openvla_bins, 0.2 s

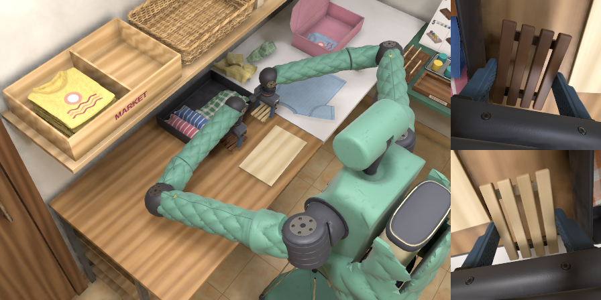R 179 -182 2164, -3 60 80, -76 -53 37, 71. L 32 -47 2056, -4 60 80, 69 59 -41, 71. Base. Camera 2474, 4 -61 -80

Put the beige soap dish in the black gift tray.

116 111 118 127 128 127 154 120 113 116 128 124 123 155 128 128 128
